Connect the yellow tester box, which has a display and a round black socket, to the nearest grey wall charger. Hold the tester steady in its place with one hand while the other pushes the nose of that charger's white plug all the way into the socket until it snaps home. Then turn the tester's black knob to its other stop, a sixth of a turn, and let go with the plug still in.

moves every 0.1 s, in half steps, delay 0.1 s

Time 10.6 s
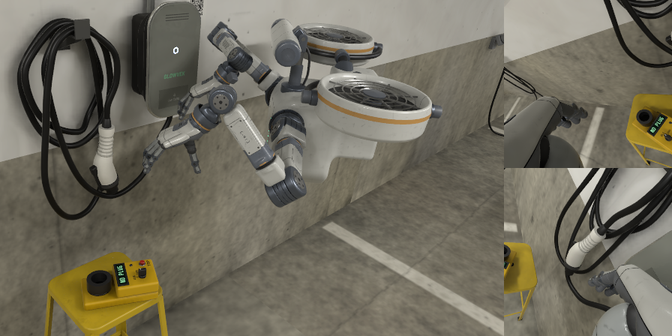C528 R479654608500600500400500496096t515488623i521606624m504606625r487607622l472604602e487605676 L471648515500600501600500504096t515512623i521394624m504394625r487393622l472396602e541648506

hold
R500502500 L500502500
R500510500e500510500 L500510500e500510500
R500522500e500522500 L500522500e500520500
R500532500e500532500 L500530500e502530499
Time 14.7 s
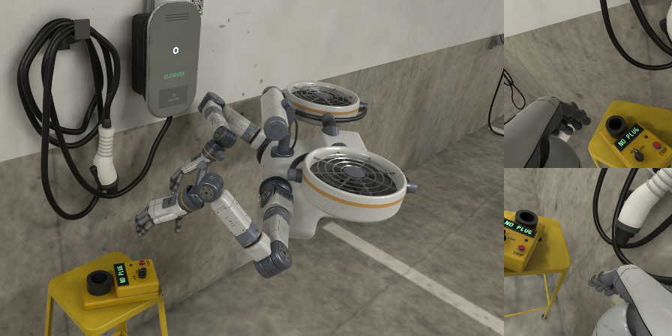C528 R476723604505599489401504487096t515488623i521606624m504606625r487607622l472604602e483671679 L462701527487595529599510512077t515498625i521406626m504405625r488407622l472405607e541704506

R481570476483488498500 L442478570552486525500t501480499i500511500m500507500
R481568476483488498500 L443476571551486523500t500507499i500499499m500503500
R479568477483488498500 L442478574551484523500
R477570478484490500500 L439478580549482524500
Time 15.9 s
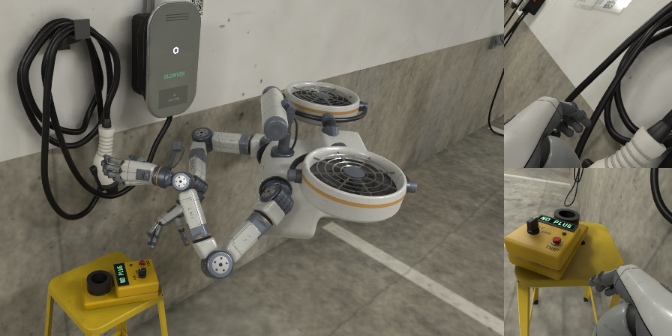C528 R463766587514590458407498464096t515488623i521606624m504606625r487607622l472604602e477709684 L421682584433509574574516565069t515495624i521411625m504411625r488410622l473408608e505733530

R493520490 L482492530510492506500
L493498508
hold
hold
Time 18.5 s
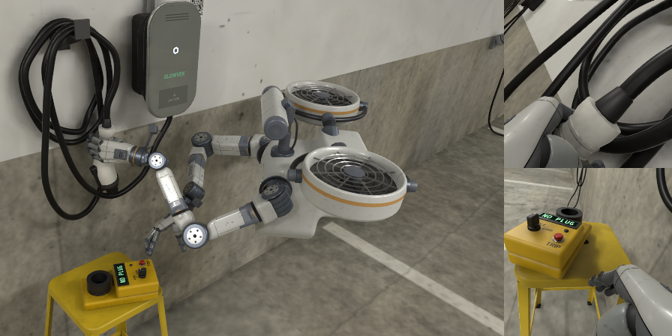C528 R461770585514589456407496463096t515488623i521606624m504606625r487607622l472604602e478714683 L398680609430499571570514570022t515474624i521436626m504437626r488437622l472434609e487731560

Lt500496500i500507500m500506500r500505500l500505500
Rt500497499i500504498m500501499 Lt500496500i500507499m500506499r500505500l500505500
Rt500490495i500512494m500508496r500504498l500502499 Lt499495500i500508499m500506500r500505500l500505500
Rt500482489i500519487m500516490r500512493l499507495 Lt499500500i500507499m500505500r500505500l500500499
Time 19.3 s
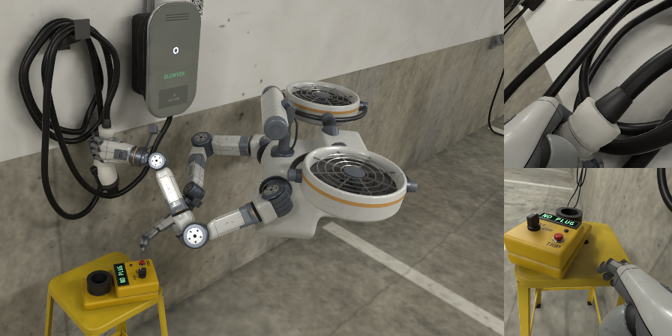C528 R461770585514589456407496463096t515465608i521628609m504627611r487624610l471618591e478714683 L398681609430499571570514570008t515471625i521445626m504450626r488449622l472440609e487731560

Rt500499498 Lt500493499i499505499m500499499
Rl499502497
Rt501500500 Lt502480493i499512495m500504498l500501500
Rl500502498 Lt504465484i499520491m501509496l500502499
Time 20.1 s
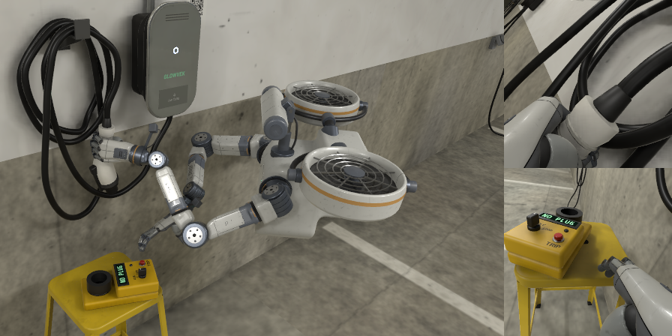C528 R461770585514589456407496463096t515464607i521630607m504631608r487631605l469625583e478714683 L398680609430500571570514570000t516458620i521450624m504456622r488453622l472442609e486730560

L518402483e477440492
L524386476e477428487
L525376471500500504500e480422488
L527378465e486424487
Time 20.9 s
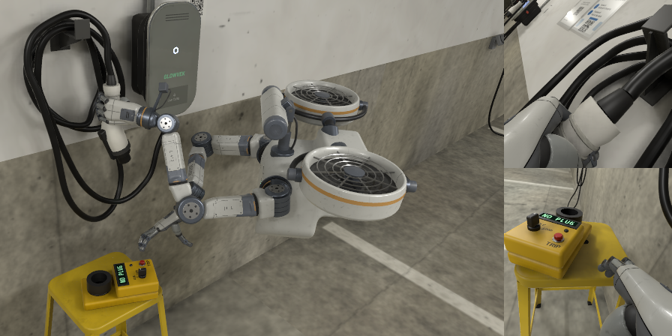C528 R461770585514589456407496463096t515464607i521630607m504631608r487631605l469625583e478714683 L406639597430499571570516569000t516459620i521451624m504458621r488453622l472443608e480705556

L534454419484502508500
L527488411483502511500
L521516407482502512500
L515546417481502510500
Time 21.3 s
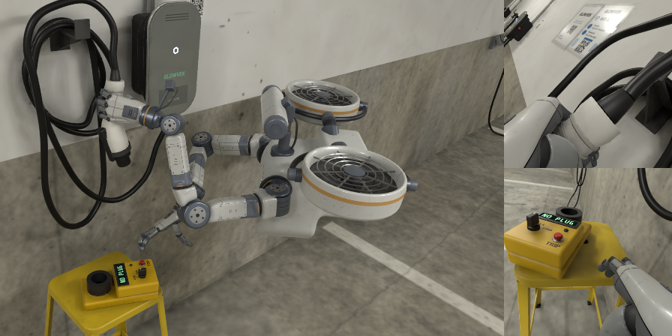C528 R461770585514589456407496463096t515464607i521630607m504631608r487631605l469625583e478714683 L412633579431502572570526566000t516459620i521451624m504458621r488453622l472443608e484700545

R500498500 L513564427482502509500e550562432
R497486495 L511576440484502508500
R492470489 L508582448485502510500
R482452480 L507590458486502508500
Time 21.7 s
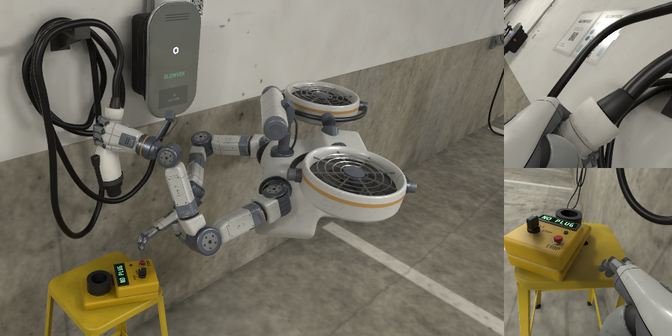C528 R461768585514589456407496463096t515464607i521630607m504631608r487631605l469625583e478713683 L414648563431505573569537562000t516459620i521451624m504458621r488453622l472443608e493713532

R473440471e488448473 L506592465488502507500
R467438463 L506592469489502506500
R460442455 L506596472489502506500
R456454451 L504592478489502506500
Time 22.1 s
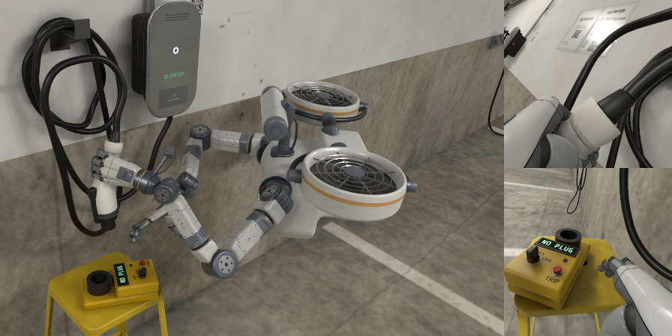C528 R454756578514589456407496463096t515464607i521630607m504631608r487631605l469625583e475704677 L416670555432507573568544559000t516459620i521451624m504458621r488453622l472443609e507727525

R452466448498500501500 L505594479491502505500
R450482445 L504596482493502504500e563518478
R448498444 L503596485493502504500e560502472
R456510451 L503580489493502504500e548484470
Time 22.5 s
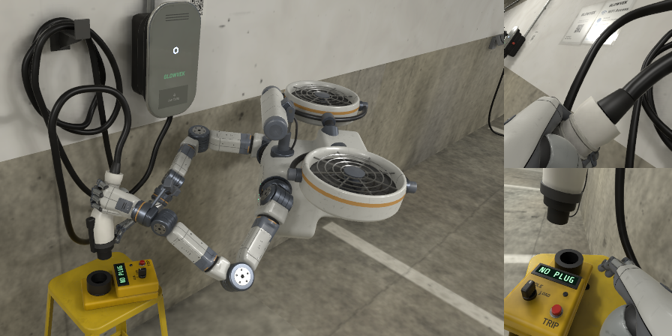C528 R444750566514589456407496463096t515464607i521630607m504631608r487631605l469625583e474699665 L416692551432509573567548557000t516459620i521451624m504458621r488453622l472443609e520735521

R469516467 L502556492e535458463
R483512484e504520478 L502528495495500503500e521456471
hold
L503494501
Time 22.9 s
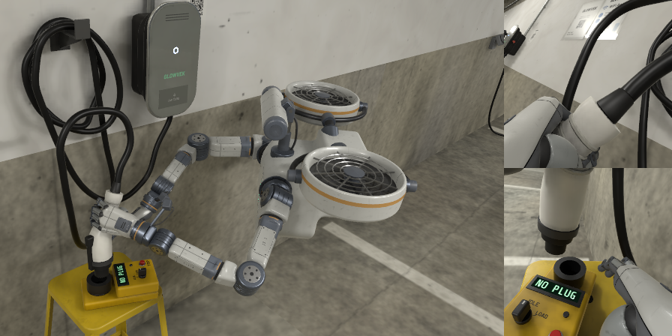C528 R438753560514589456407496463096t515464607i521630607m504631608r487631605l469625583e475703655 L416704549432509573566550556000t516459620i521451624m504458621r488453622l472443609e528730515

hold
L503496501497500499500
hold
hold
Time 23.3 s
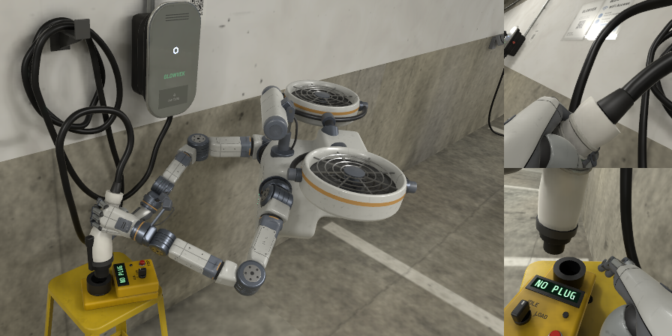C528 R438753560513589456407496463096t515464607i521630607m504631608r487631605l469625583e475703655 L417703549432509573566551555000t516459620i521451624m504458621r488453622l472443609e528729515

L501494502e498510505
hold
hold
L503496501496500500500
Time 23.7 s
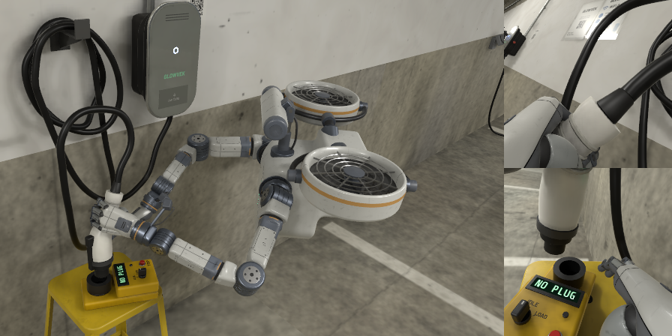C528 R438753560513589456407496463096t515464607i521630607m504631608r487631605l469625583e475703655 L416703549432509573566550556000t516458620i521451624m504458621r488453622l472443609e528731516

hold
hold
L501494502
hold
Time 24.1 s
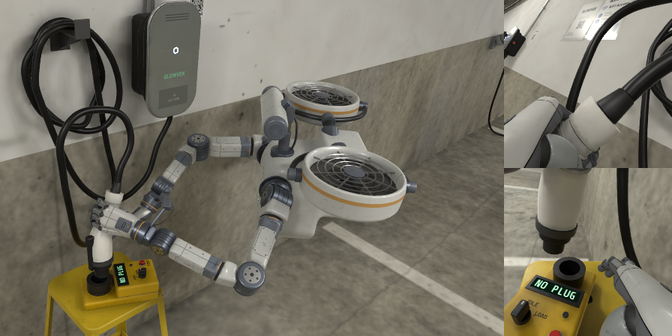C528 R438753560513589456407496463096t515464607i521630607m504631608r487631605l469625583e475703655 L417703549432510573566551555000t516459620i521451624m504458621r488453622l472443609e528731516

hold
hold
hold
hold
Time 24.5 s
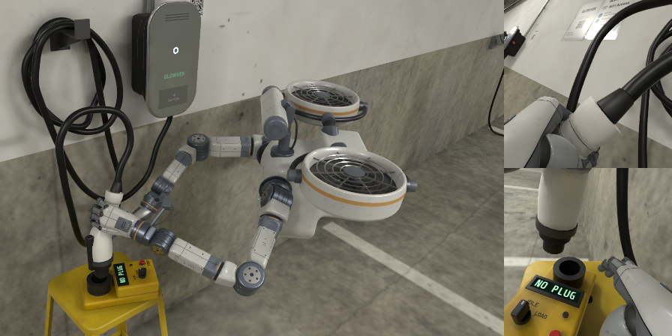C528 R438753560513589456407496463096t515464607i521630607m504631608r487631605l469625583e475703655 L416703549432510573566551555000t516458620i521451624m504458621r488453622l472443609e528731516

hold
hold
hold
hold
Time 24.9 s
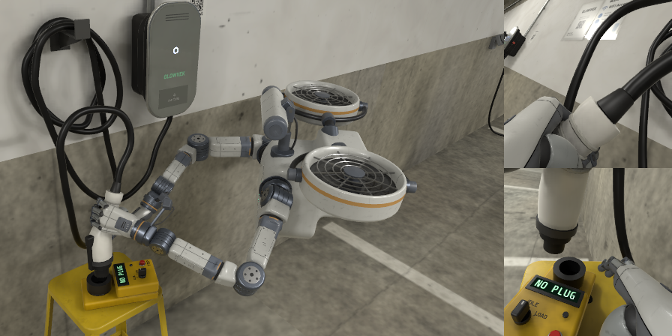C528 R438753560513589456407496463096t515464607i521630607m504631608r487631605l469625583e475703655 L416703549432509573566551555000t516458620i521451624m504458621r488453622l472443609e528731516

hold
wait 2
R503506496 L501496502
R506514494e503518494 L500498504500502500500
R509522491e502532490 L500498504502500504500
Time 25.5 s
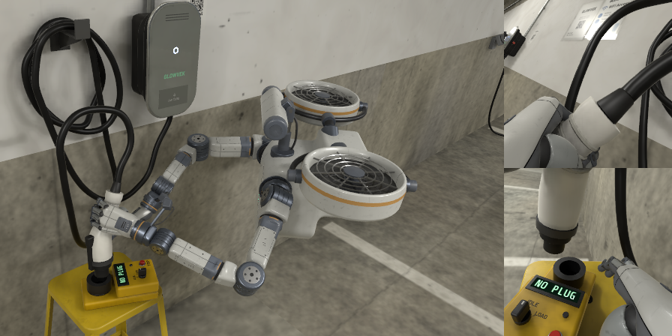C528 R438753560513589456407496463096t515464607i521630607m504631608r487631605l469625583e475703655 L416703549432509573566551555000t516458620i521451624m504458621r488453622l472443609e528731516

R510528488500498500500t500504504i500494505m500494505r500494505l502496505e505538488 L500498504502500504500e500500500
R508532485t500512510i500488510m500488510r500488510l503490511e508534485 L501502506504500503500e498494496
R506530486i500489509m500488509r500488510e508530485 L500500504503500505500e498492496
R505524488t500509506i500489508m500488508r500489508l501490509e509528486 L498500505503500505500e497496499
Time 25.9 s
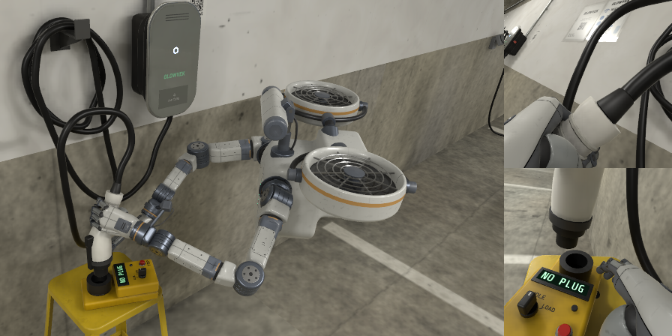C528 R439759557514589456408496462096t515468611i521624612m504625613r487625610l471621589e476710653 L416704550432505573565550557000t516458620i521451624m504458621r488453622l472443609e528730516

R503518494t500506503i500495504m500495504r500494504l500495504e507524492 L498500505504502503500e496500502
R503510496t500504502i500496503m500501499l500497503 L499502507504502503500e496500502
R504506498t500508504i499492503m500496500r500496502l500497502 L499506507502500504500e498500501
Rt500520507i499482505m500490502 L500510504501500502500e499498498
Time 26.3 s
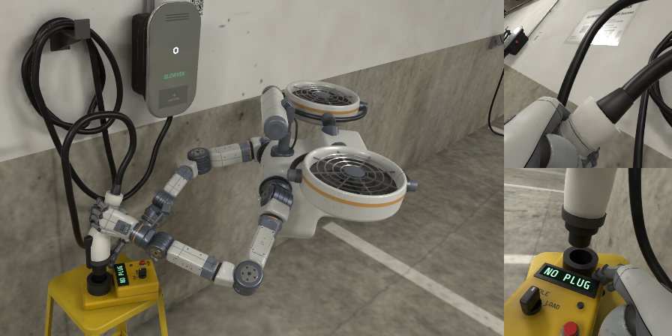C528 R440763555514589456408495462096t516477617i521617618m504618619r487615618l472612597e478715651 L416705551432499573564549559000t516458620i521451624m504458621r488453622l472443609e527731516

Rt501535508i499474506m500485503 L499512503e501496497
Rt500531508i499476506m500487503 L500512500498500501500e501494497
Rt500534507i499473508m500483505r500495503l500495504 L500508500e501494497
Rt500532506 Le503496496
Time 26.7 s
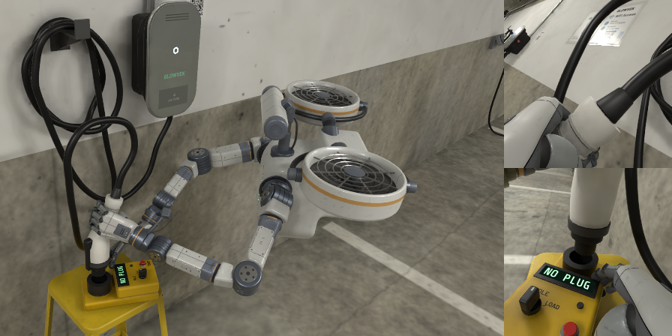C528 R440763555513589455408495462096t516480619i522615619m504616619r487611619l472609599e478715651 L415708552432497573563549561000t516458620i521451624m504458621r488453622l472443609e527731516

Rt499530506i498475507m501484504 L501498502e501496497
Rt499522505i498480506m501487503l500499501 Le501494497
Rt499514503i498484505m500490502
Rt499507502i498488504m500492502 L502498499
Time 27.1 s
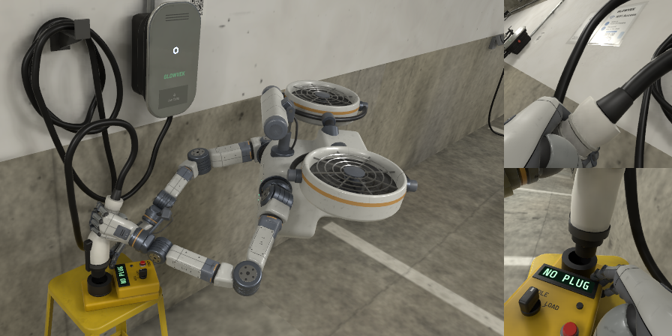C528 R440762555512588455408494462096t515481619i522614620m504615621r488607622l472604603e478715651 L415708552432496573563549561000t516458620i521451624m504458621r488453622l472443609e527731516

Rt499502500i498490504m500493502 L504500495
Rt499499498i498491503m500493502 L506502494
Rt499497498i498492503m500494502 L506504494
L506504494
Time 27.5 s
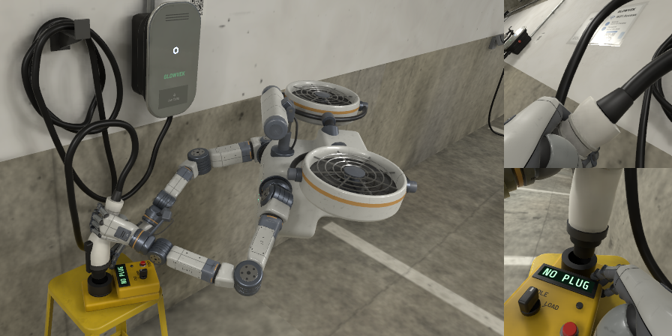C528 R440763555513588455408494462096t516479618i523615620m505616621r488606622l472603603e478715651 L416709551432496573563549561000t516458620i521451624m504458621r488453622l472443609e528730516

Rt499504501i497492503 L504502495
Rt499511504i497489504m500494501
Rt499516506i497486505m500492502
Rt500514505
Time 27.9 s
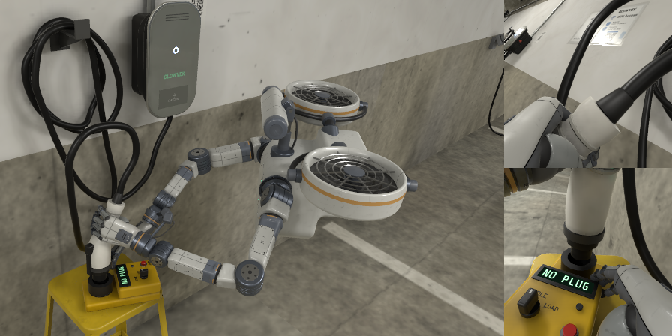C528 R440763554513588455408494462096t515479617i522614620m505615621r488606622l472603603e478715651 L417710550432497573563549561000t516458620i521451624m504458621r488453622l472443609e528729515

Rt500510503i497486505 L502496499
Rt499506501i497489504m500493502 L504498500
Rt499501499i497490503m500493501 L506500499
Rt499499498i497491503m500494501 L504504500
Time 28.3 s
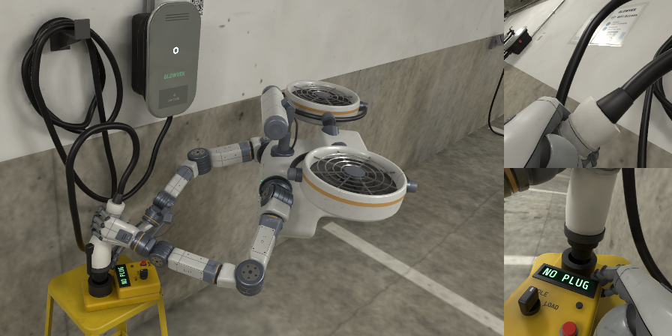C528 R440762554513588455408494461096t516481619i522615620m505616621r488606622l472603603e478715651 L417710550432496573563549561000t516458620i521451624m504458621r488453622l472443609e529729515

Rt499498499i497493503m500495501 L503506501
Rt499501500i497492503 L501510502
Rt498506502i497490503m500495501 L500510500
Rt498509503i498489504m499494501 L500506500
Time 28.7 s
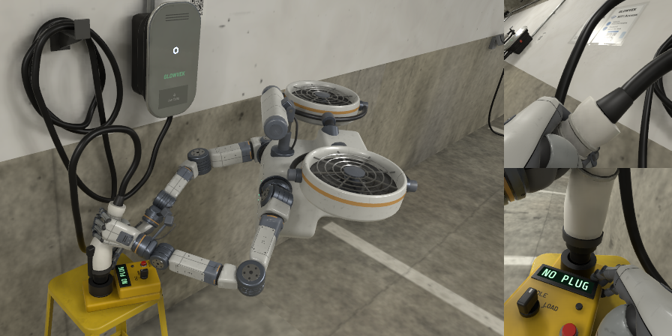C528 R440763554513588455408494462096t516478617i522614620m505615621r488606622l472603603e478715651 L418712550432496573563549561000t516458620i521451624m504458621r488453622l472443609e529729515

Rt499508503
hold
Rt499506502i498489504
Rt499503501i498490504m500494502
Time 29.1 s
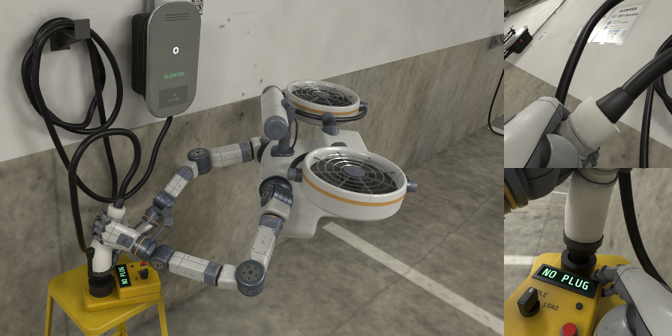C528 R441763554513588455408494461096t516480618i522615620m505615621r488606622l472603603e478715651 L418714550432496573563549561000t516458620i521451624m504458621r488453622l472443609e529729515

Rt499502500i498491503m500495502
Rt499500499i498492503m500496501
Rt499500499i498493502
Rt499501500
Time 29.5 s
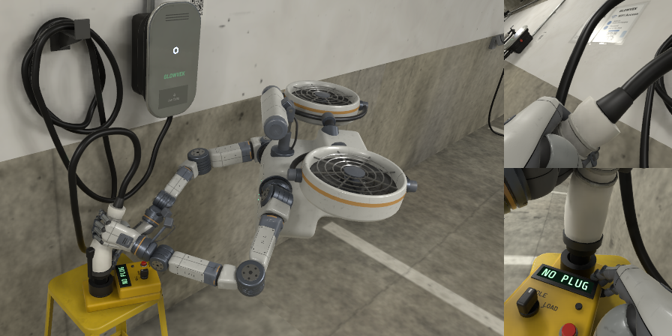C528 R440763554513588455408494462096t516478617i522614620m505615621r488606622l472603603e478715651 L418714550432496573563549561000t516458620i521451624m504458621r488453622l472443609e529729515

Rt498505502i497492503m499496501
Rt498512504i497488504m499494501 L503498501
Rt499520507i497484506m499492502 L504504498
Rt500518505i498484505 L505512497
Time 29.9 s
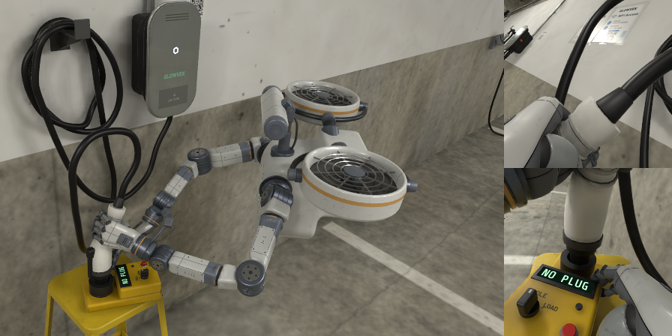C528 R440763554513588455408494462096t516479618i522614620m505615621r488606622l472603603e478715651 L418714550432496573563549561000t516458620i521451624m504458621r488453622l472443609e529729515

Rt500515504i498484505 L504518498t506467482i498522488l501501500
Rt499508502i497488504m499493502 L500518500
Rt499502500i497490504m500494501 L498516501
Rt498500499i497491504 L501514502
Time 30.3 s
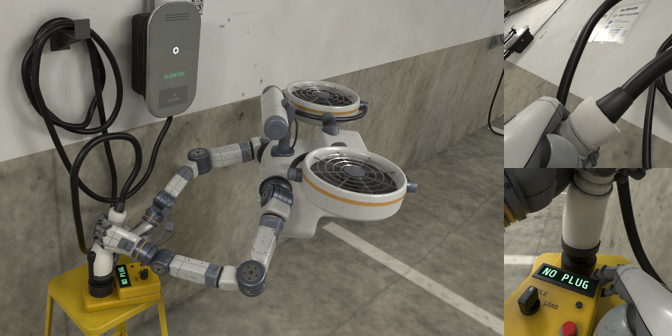C528 R441762554514588455408495461096t517481619i522615619m505616621r488606622l472603603e478715651 L418717549432496573563549561000t516458620i521451624m504458621r488453622l473443609e530729515

Rt498499498i498492503m500495501 L500512500
Rt498499499m499496501 L500516500
Ri498494502 L500518500496500497500
Rt499503501i498492503 L500520500
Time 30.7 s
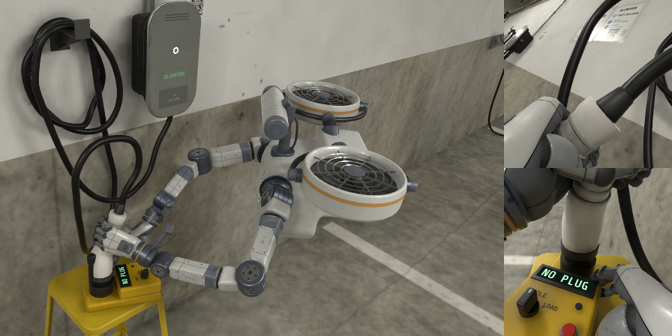C528 R440763554513588455408494462096t516478617i522614620m505615621r488606622l472603603e478715651 L418719549432496573562550560000t517458620i521450624m504458621r488453622l473443609e530730515

Rt499509503i498490503m499495501 L501520497
Rt500512504i498488504m499494501
Rt500511504 Lt504469483l499501500
Rt501509503
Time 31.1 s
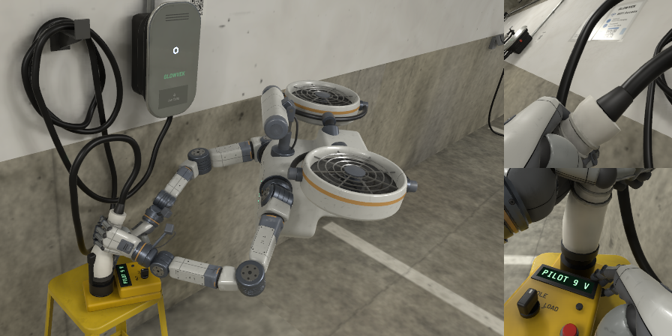C528 R440763555513588455408494462096t515480618i522614620m505615621r488606622l472603603e478715651 L418719550432497573562550560000t517458620i521450624m504459620r488453622l473443609e529730515

Rt501507502i497489504
Rt500504501i497490504m500494502
Rt500501500i497491504m500495502 L504516495
Rt499500499i498492503 L504506498499500498500m501502499l501502500
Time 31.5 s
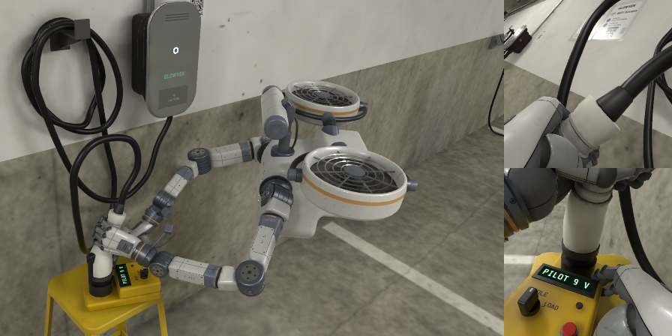C528 R440762555514588455408495461096t516480619i522615619m505616621r488606622l472603603e478715651 L418719550432498573563550560000t517458620i521450624m504459620r488453622l472444609e529730515

Rm500496501 L503496501497500499500
Rt500500499i498494502 L502494499
Rt500501500i498493502 L504494498502498504500t503477489i499517492
Rt499505502i498491504 L504496498t501493498i500505498m500501500l501500500
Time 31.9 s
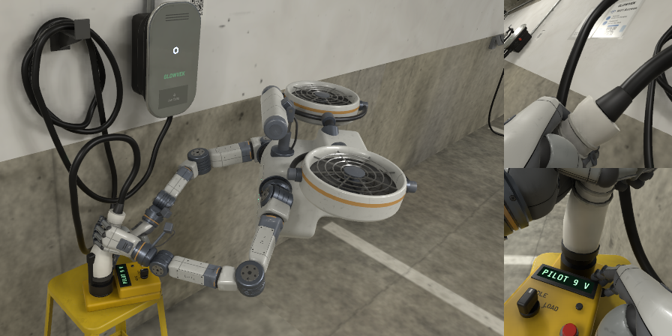C528 R440763555513588455408494462096t516479617i522614620m505615621r488606622l472603603e478715651 L418719550432499573563550559000t517458620i520450624m505459620r488453622l472444609e529730515

Rt499512504i498489504m500495501 Lt500501500i500499500m500499500r500499500l500498500
Rt499519506i498485505m500493501 L504498498t500502500i500497500m499496500r500496500l500497500
Rt500516505 Lt500504500i500494500m499491501r500493500l501496500
Rt500512504i498486505 Lt499522503i500479500m498472504r499475500l500485500
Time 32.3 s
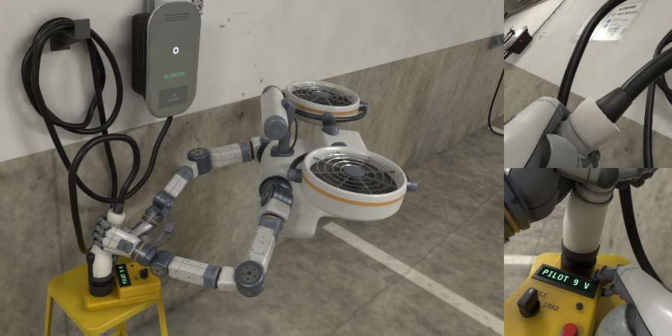C528 R440763555513588455408495462096t516480618i522615620m505616621r488606622l472603603e478715651 L418719550432497573562550560000t517460620i520447625m505458620r488452622l472442609e529730516

Rt499507502i498488505m500493502 Lt498540502i500463498m499467504r499464500l500472500
Rt499503501i498490504m500494502 Lt498534502i500472500m500468503r500471500l500474500
Rt499501499i498491503m500495501 Lt499513500i500487500m501481501l501485499
Rt499499498i498492503 Lt501498500i500500501
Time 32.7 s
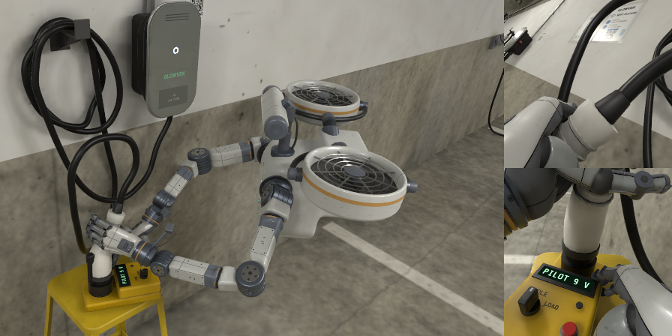C528 R440762555514588455408495461096t516481619i522616620m505616621r488606622l472603603e478715651 L418718550432497573562551560061t515495624i521414624m503424625r487418622l472415610e530730515

Rt499499499m499496501 Lt500495500m501496500
Rt499501500i498492503
Rt499506502i498490503m499495501
Rt499510503i498488504m500494501
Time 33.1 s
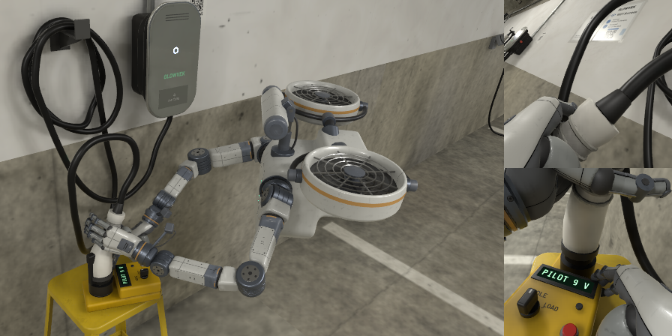C528 R440763555513588455408495462096t516478617i522615620m505615621r488606622l472603603e478715651 L418719550432497573562550560064t515493624i520414625m504414625r487414622l473411609e530730515

L503502496
Rt500509503 L519502481
Rm499494502 L539502459
L560502434
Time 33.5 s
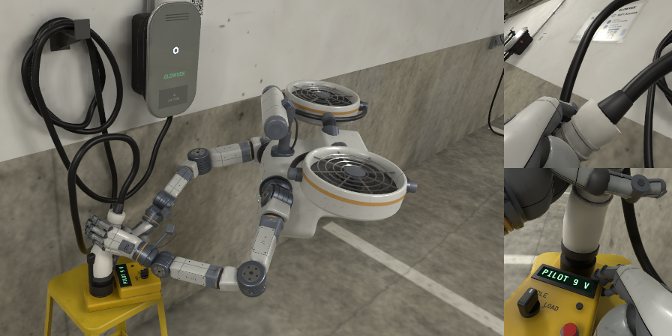C528 R440763555514588455408495461096t515480618i522615619m505616621r488606622l472603603e478715651 L420719548431497573562550560064t515493624i520414625m504414625r487414622l473411609e531729514

Rt500506502i498489504 L573504425493502499500
Rt500505501 L572508444474506498500
Rt500504501i498490504m499494501 L563512469455508497500
Rt500503500i498491503m499495501 L549514490446510497500
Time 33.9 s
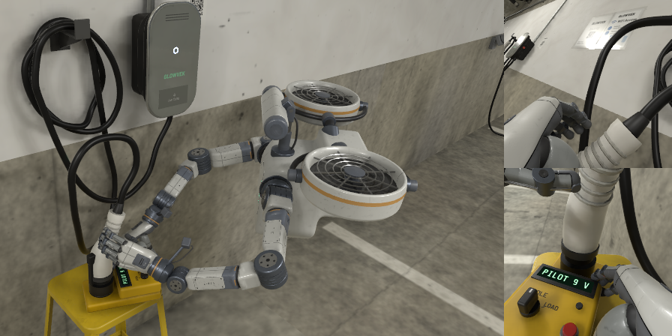C528 R441763555514588455408495461096t515480618i522615619m505616621r488606622l472603603e478715651 L434720535433504574563555555064t515493624i520414625m504414625r487414622l473411609e542710507

Rt500503501i498491504 L536514499449510498500
L519508501468506499500e507474501
Rt500504502i498490504 Le509502500
Rt500504501i498492503m499496501 L500500500
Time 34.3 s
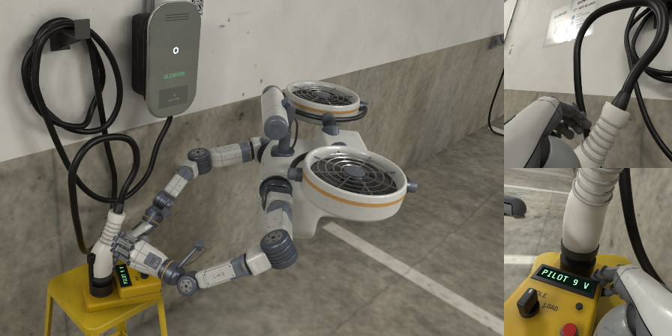C528 R440763555514588455408495461096t515479618i522615620m505615621r488606622l472603603e478715651 L442724533437530572567568530064t515493624i520414625m504414625r487414622l473411609e544695506

Rt500503501 Le506508499
Rt500502500i498494502
Rt500501500m499497501
Rt501500500 Le504508498
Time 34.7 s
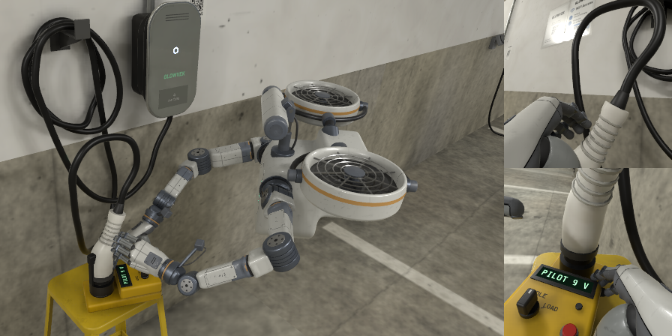C528 R440763555513588455408494461096t515479618i522614620m505615621r488606622l472603603e478715651 L442724533437530572567568530064t515493624i520414625m504414625r487414622l473411609e545697506

Rt500502501i498492503
Rt500505502i498491503m499496501 L500500500
Rt500506502e502500499 Le504508500
Rm500496501 L504504500493502499500t500489500i501510500m500509500r500509500l500510500
